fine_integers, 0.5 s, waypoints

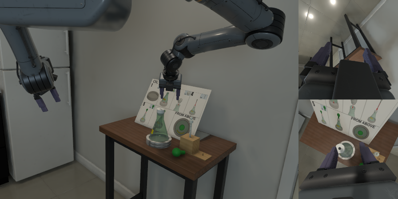R 498 -206 1113, 57 5 -82, 8 -100 -1, 62. L 453 405 1014, 24 -27 -93, 97 -2 25, 94. Base. Camera -491 -341 1343, 94 22 -25, 24 -97 5
49789,-20588,111301,-29655,-1219,-9335,6188,45260,40527,101425,20119,19052,-192,9400,0,0,0

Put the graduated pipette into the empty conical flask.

45738,-31462,107952,-30453,2446,-9046,6188,45255,40489,101427,20120,19057,-188,9400,-2,5,2
